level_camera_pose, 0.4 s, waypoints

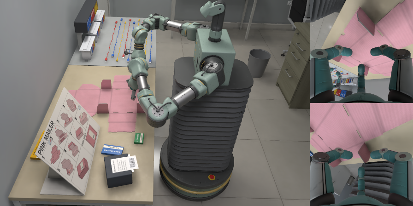R -76 999 1494, -4 93 -36, 84 23 50, 47, tips 0 -31 133, 28 16 133, -27 15 133. L -75 991 1281, -7 95 31, -26 28 -92, 47, tips 0 32 133, 27 -16 132, -27 -16 132. Base. Camera 1105, 2 64 77, 100 -3 0
R481750623496593464584523550047t500500500i500500500m500500500 L481748570493595531474528408047t500500500i500500500m500500500 B500500500

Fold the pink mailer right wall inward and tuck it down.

R467757646500598478584511552047 L472748575486598515426500432047
